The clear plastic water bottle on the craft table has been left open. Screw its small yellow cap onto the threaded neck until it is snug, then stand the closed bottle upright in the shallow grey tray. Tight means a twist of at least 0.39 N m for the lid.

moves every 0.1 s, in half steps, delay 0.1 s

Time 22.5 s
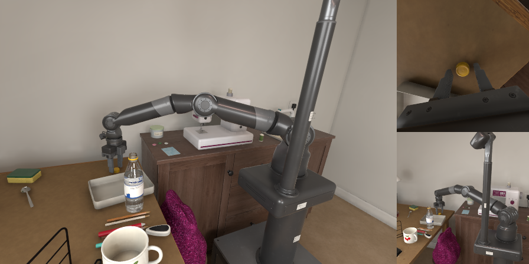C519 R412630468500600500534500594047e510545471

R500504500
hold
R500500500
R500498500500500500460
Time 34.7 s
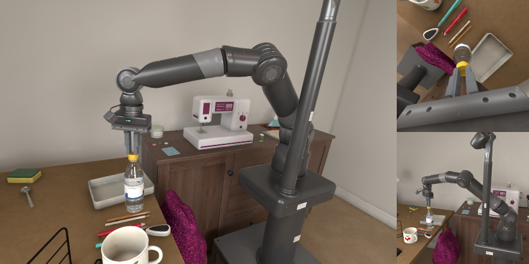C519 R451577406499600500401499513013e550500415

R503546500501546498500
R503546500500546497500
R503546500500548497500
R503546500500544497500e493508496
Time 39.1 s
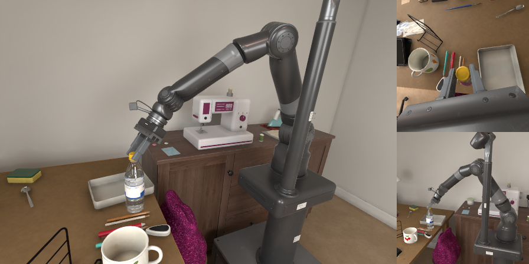C519 R450580405452578459435500576030e563480436

R501484498
R500464500
R497448503
R495436509
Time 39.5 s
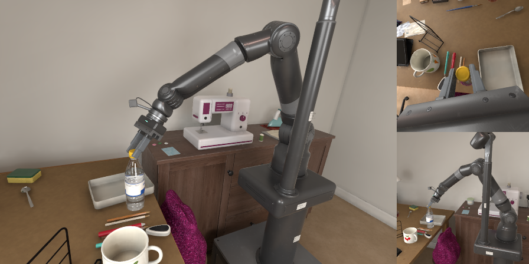C519 R450576405453578459435500576030e564480436

R488438516499502502500
R475448534499506502500
R459464549500510500500
R444482570500514500500e470516498
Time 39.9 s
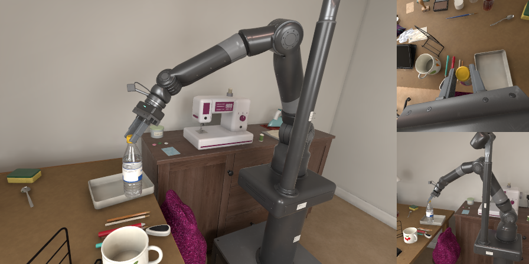C519 R447566409451578460437500577030e567478437

R436492579500516500500
R438496579502516501500
R448498569502514501500
R462498549499510502500
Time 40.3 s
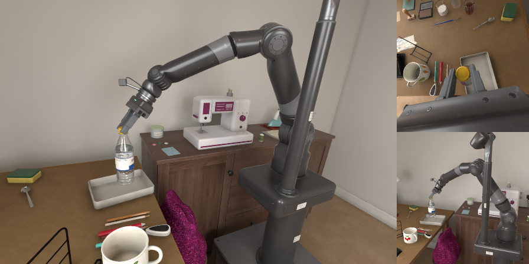C519 R435564424448578466445500583030e560481437

R475498531499506502500
R491496513
hold
R502496501
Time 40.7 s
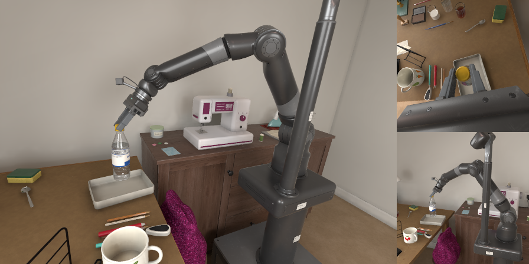C519 R430564430446578467448500585030e556484439

hold
hold
R500506500
R500516500
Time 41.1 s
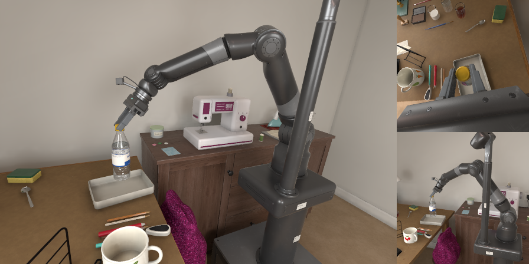C519 R430564430446578467448500585030e556484439

R500534500
R500546500
R500552500
R502544501
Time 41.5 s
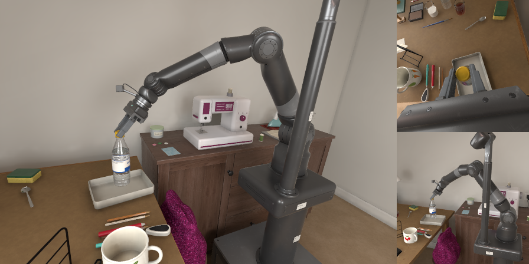C519 R430572430446578467448500585030e554485439

R502532501
R501522498
R500512500
R501506498
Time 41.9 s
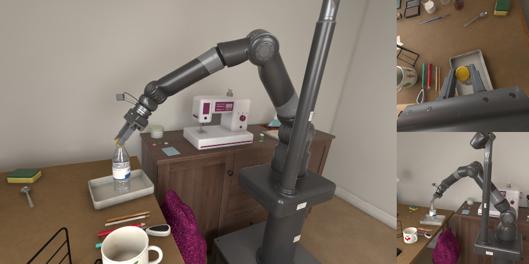C519 R430579430446578467448500585030e551487439

R502502501
hold
hold
hold
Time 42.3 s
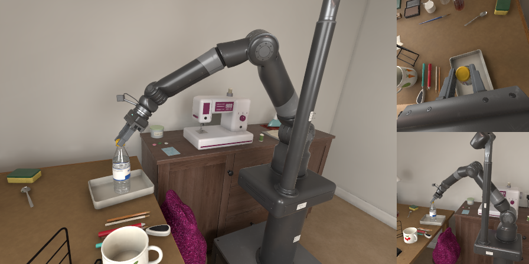C519 R430579430446577467448500585030e551487440

R500504500501500498527
hold
hold
hold
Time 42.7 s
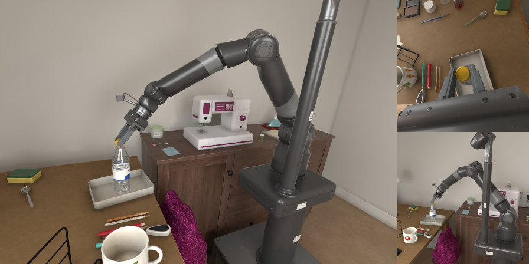C519 R430579430446578467448500585033e551487439

R500500500
hold
hold
hold
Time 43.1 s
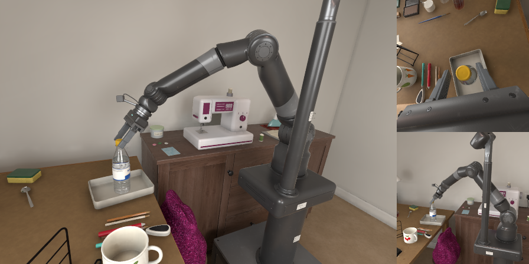C519 R430580430446578468448500585057e551487439

R502496501
R504492501
R509482505e513492498
R515472508e520486499
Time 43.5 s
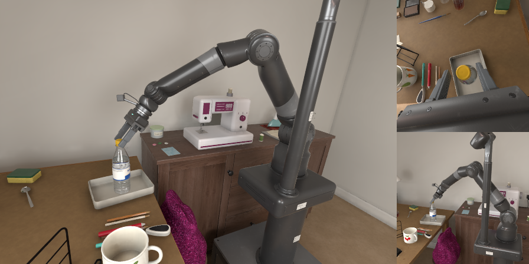C519 R431579430446578468448500585057e551487439

R522456514e530476505
R529444518e540470512
R535434523e549464517
R540428524e555462519
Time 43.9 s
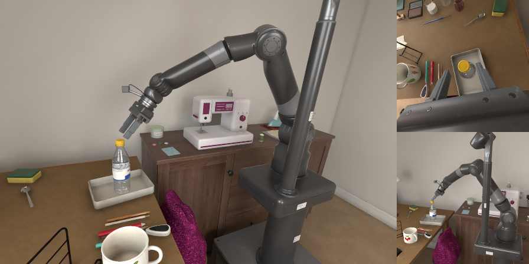C519 R435570433446578468448500585057e557483440

R540428524e554464521
R537436522e549470520
R529452518e538478515
R519468512
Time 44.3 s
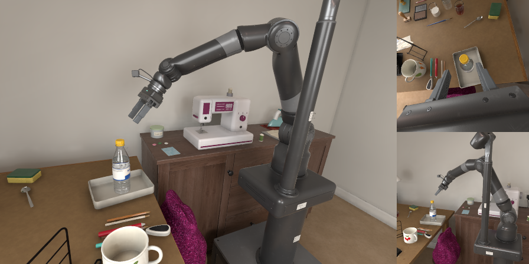C519 R443556438446578468448500585057e567476444

R510482506
hold
R502496501
hold
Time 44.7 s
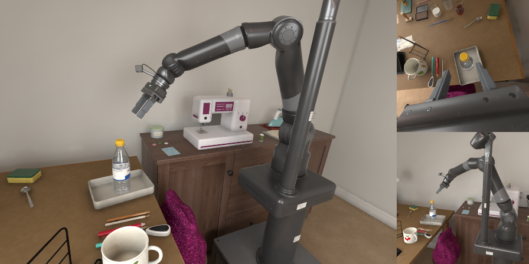C519 R445553439446578468448500585057e571474446

hold
hold
hold
hold
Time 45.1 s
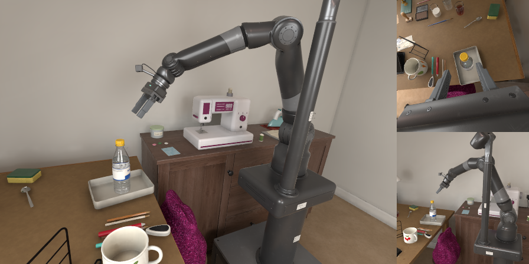C519 R445553439446578468448500585057e571474446

hold
hold
hold
hold
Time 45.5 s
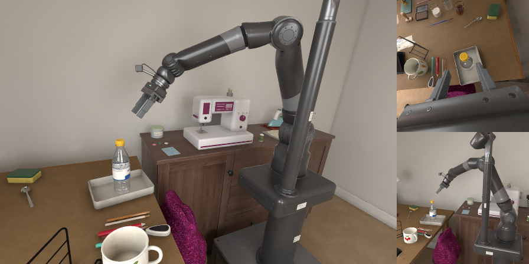C519 R445553439446578468448500585057e571474446

done
